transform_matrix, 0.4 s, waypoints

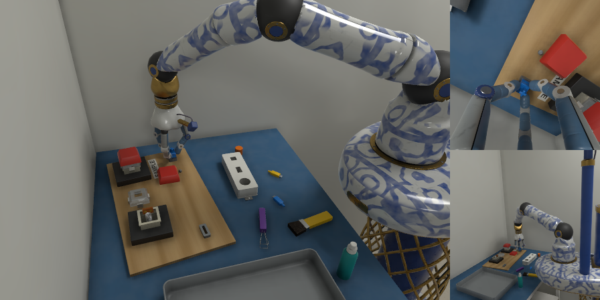R 498 -395 40, 0 0 -100, 100 -7 0, 19, tips 0 -18 146, 15 9 147, -15 9 147. Base. Camera 727 391 601, -38 -73 -57, -89 45 1
matrix: 0.069 0.998 0.002 0.498 0.998 -0.069 -0.005 -0.395 -0.004 0.003 -1.000 0.040; gripper: 0.019; thumb: 0.000 -0.018 0.146; index: 0.015 0.009 0.147; middle: -0.015 0.009 0.147
base: 0.000 0.000 0.000

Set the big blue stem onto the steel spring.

matrix: -0.187 0.982 0.002 0.521 0.982 0.187 -0.003 -0.354 -0.003 0.001 -1.000 0.080; gripper: 0.004; thumb: 0.000 -0.012 0.144; index: 0.005 0.003 0.142; middle: -0.007 0.004 0.143
